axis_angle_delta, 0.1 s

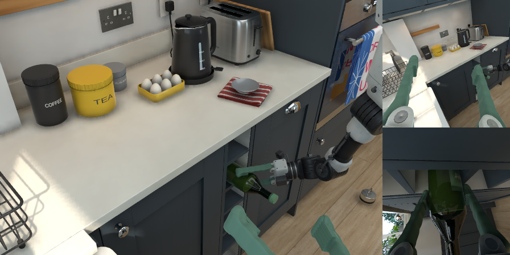R 333 -554 35, 98 2 -22, -21 -21 -96, 73. L 390 108 584, 32 -94 -7, -87 -27 -42, 124. Camera 494 404 943, 1 -82 -58, -100 -1 -1

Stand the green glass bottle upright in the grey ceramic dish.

right position: -0.6 0.7 0.9; rotation: -0.40 -0.06 0.92 0.1; gripper: 4.4
left position: 0.0 0.0 0.0
